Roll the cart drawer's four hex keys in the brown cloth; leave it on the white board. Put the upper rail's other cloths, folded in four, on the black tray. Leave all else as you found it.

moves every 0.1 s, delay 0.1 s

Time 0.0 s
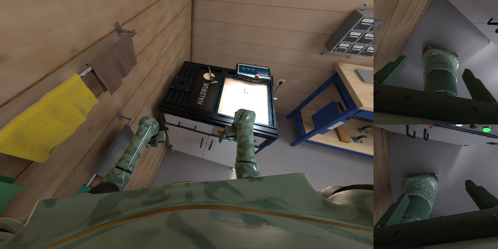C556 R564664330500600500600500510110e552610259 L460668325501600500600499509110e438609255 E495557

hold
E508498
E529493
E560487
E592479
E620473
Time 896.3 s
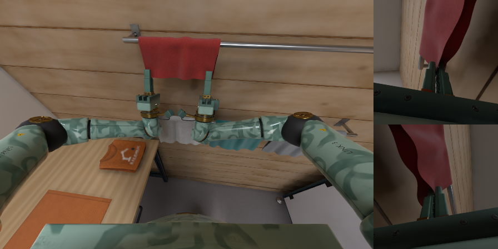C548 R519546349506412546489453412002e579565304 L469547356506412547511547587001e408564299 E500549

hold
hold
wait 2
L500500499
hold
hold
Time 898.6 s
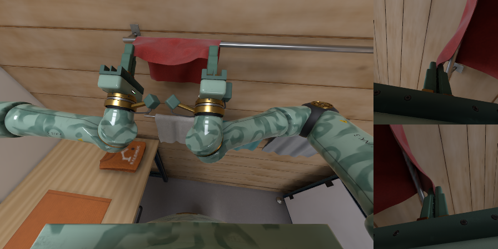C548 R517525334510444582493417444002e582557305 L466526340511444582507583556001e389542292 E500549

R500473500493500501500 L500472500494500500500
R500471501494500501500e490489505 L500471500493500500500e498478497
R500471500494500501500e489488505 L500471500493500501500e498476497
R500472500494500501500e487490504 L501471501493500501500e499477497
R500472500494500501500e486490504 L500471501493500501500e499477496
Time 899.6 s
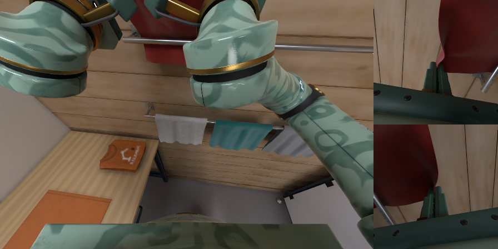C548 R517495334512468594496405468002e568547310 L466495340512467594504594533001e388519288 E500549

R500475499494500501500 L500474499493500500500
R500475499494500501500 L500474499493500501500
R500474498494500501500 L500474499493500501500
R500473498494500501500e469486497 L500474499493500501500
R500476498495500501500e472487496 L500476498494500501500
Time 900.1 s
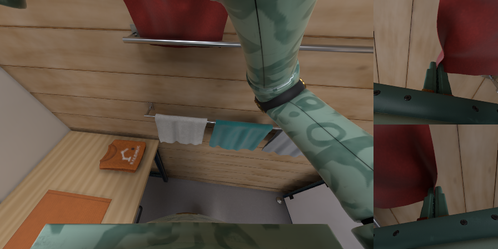C548 R517479334512482598498402482002e553541310 L466480340512481597502598519001e389509285 E500549

R500486498 L500486498496500500500
R501495499499501500500 L501495499
hold
hold
hold
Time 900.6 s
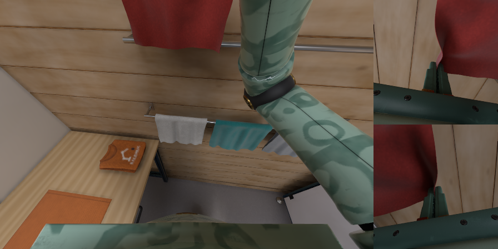C548 R517474334513487598498401487002e545538309 L467475340512486598502599514001e390504283 E500549

hold
hold
hold
hold
hold
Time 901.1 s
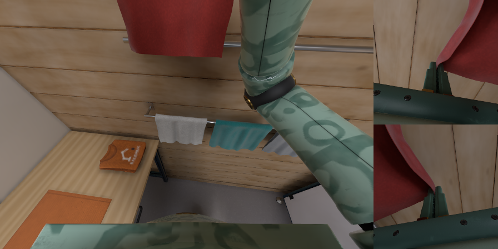C548 R517474334513486598498401486002e545538309 L467475340512486598502599514001e391504283 E500549

hold
hold
hold
hold
hold
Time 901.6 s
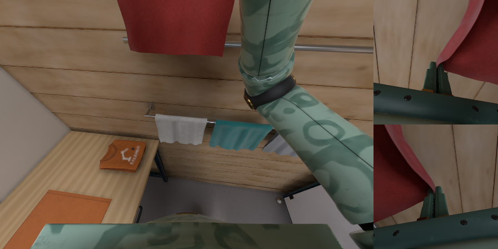C548 R517474334513486598498401486002e545538309 L467475340512486598502599514001e391504283 E500549

hold
hold
hold
hold
hold
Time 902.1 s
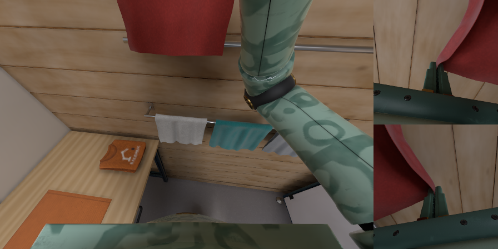C548 R517474334513486598498401486002e545538309 L467475340512486598502599514001e391504283 E500549

hold
hold
hold
hold
hold
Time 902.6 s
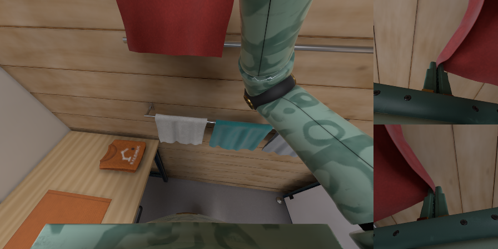C548 R517474334513486598498401486002e545538309 L467475340512486598502599514001e391504283 E500549

hold
hold
hold
hold
hold
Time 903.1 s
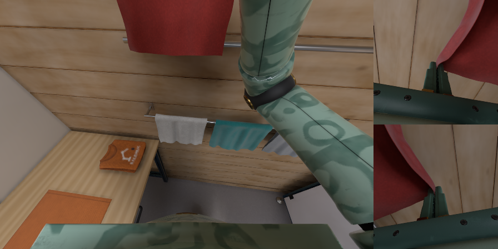C548 R517474334513486598498401486002e545538309 L467475340512486598502599514001e391504283 E500549

hold
hold
hold
hold
hold
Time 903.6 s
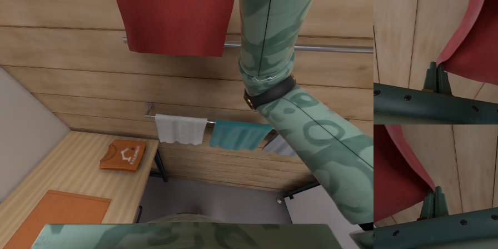C548 R517474334513486598498401486002e545538309 L467475340512486598502599514001e391504283 E500549

B499498497
B496493488
B493485476
B489478465
L506499498500500501500 B485473456
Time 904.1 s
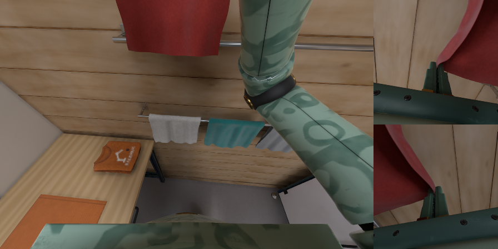C548 R517474334513486598498401486002e544538310 L466475340512486598502599514001e390504282 E500549

B482468447
B479464440
B478461437
B477460435
L502499499 B477461435
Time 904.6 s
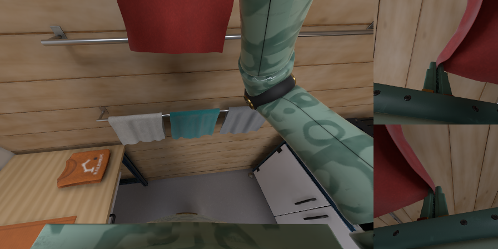C548 R517474334513486598498401486002e541538311 L466475340512486598502599514001e387504281 E500549

B479462437
B481465442
B483469450
B486474459
B489481469
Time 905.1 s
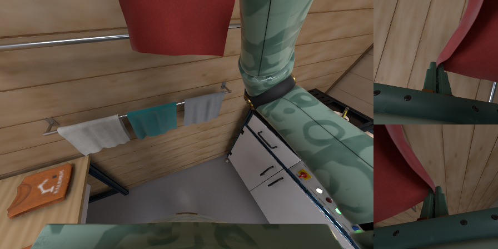C548 R517474334513486598498401486002e545538309 L466475340512486598501599514001e390504283 E500549

B493488480
B498495491
B502497492
B505494484
B509491472
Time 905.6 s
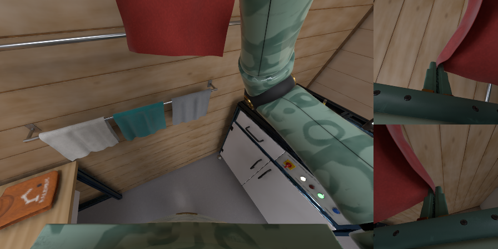C548 R517474334513486598498401486002e545538309 L466475340512486598502599514001e391504282 E500549

B512487460
B515483450
B517480442
B519477435
B520475429
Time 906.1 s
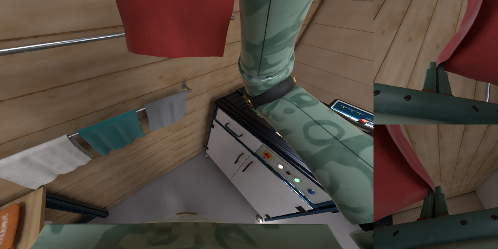C548 R517474334513486598498401486002e542538309 L466475340512486598502599514001e388504279 E500549

B521474425
B522474424
B522474425
B521475428
B519476433
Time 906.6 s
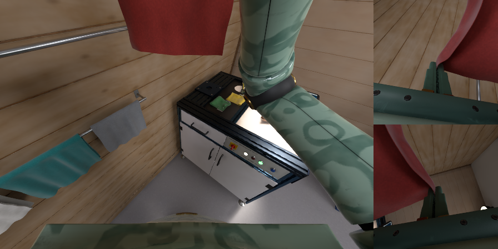C548 R517474334513486598498401487002e542538309 L466475340512486598501599514001e388504278 E500549

B517479440
B516482448
B513485457
B509489468
B506493480
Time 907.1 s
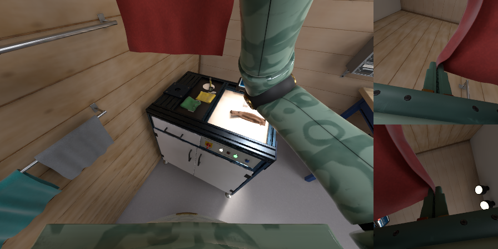C548 R517474334513486598498401487002e543538309 L466475340512486598501599514001e389504281 E500549

hold
B503501496
B506502491
B510503485
B514505479
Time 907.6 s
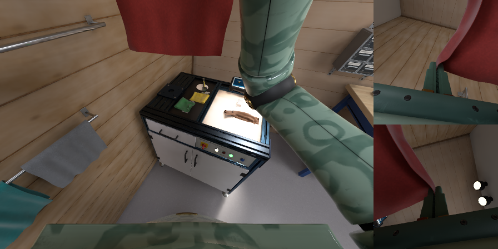C548 R517474334513486598498401486002e545538310 L466475340512486598502599514001e391504283 E500549

B518505473
B521506468
B524507464
B526507462
B527507460
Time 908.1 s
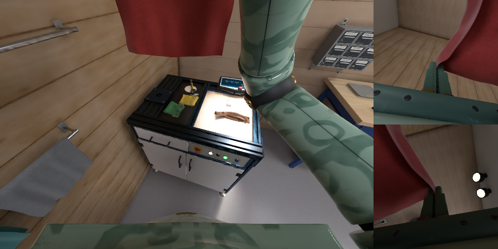C548 R517474334513486598498401486002e545538309 L466475340512486598501599514001e390504280 E500549

B527508459
B527508459
B527507461
B525507464
B522506467
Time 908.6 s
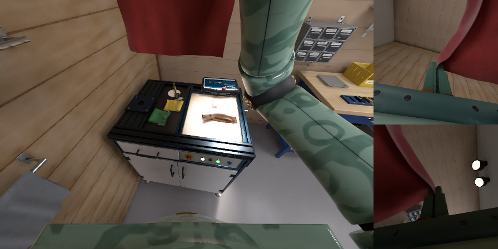C548 R517474334513486598498401486002e545538308 L466475340512486598501599514001e390504280 E500549

B519505471
B515504477
B511503483
B507502489
hold
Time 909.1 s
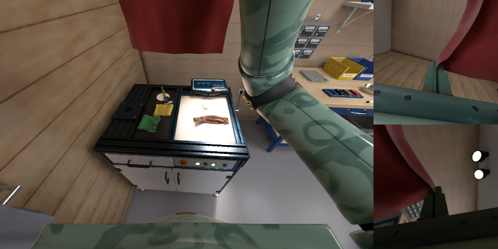C548 R517474334513486598498401487002e545538309 L466475340512486598501599514001e390504283 E500549

hold
hold
hold
hold
hold
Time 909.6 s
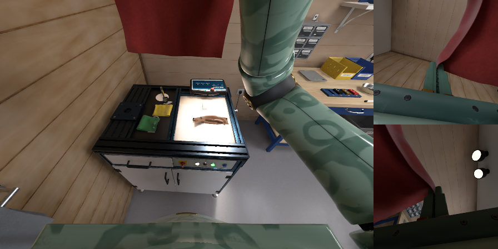C548 R517474334513486598498401486002e545538309 L466475340512486598501599514001e390504283 E500549

hold
hold
hold
hold
hold
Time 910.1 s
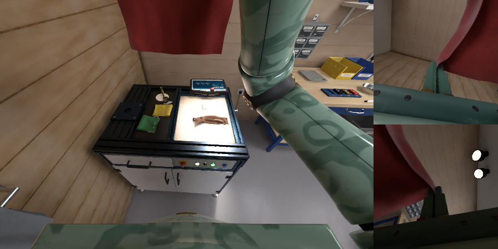C548 R517474334513486598498401486002e545538309 L466475340512486598501599514001e390504283 E500549

hold
hold
hold
hold
hold
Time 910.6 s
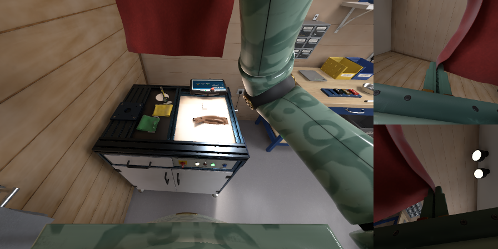C548 R517474334513486598498401486002e545538309 L466475340512486598501599514001e390504283 E500549

hold
hold
hold
hold
hold
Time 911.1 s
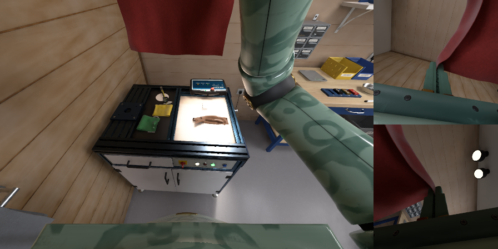C548 R517474334513486598498401486002e545538309 L466475340512486598501599514001e390504283 E500549

hold
hold
hold
hold
hold
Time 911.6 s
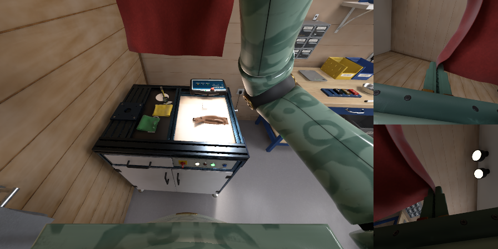C548 R517474334513486598498401486002e545538309 L466475340512486598501599514001e390504283 E500549

hold
hold
hold
hold
Re506495501
Re510493502
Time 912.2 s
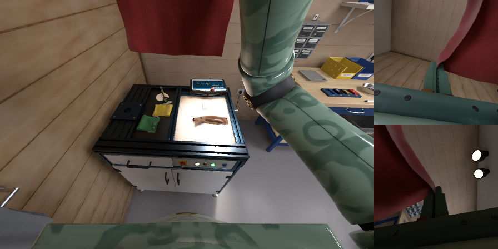C548 R517474334513486598498401486002e545538309 L466475340512486598501599514001e390504283 E500549

hold
hold
hold
hold
hold
hold
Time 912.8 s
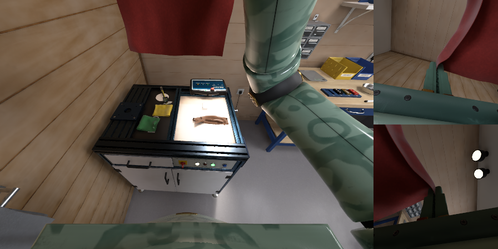C548 R517474334513486598498401486002e548536310 L466475340512486598501599514001e390504283 E500549

hold
hold
hold
hold
hold
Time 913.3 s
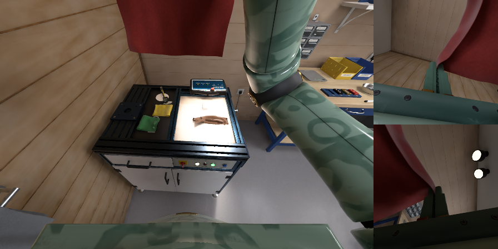C548 R517474334513486598498401486002e548536310 L466475340512486598501599514001e390504283 E500549

hold
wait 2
R500510510495499500500 L500510508496499500500
R500520521491498501500e501514500 L500520517491498501500
R501524526490497501500e504516500 L500524522489497501500
R502524526489497501500e508513501 L500523521489497500500
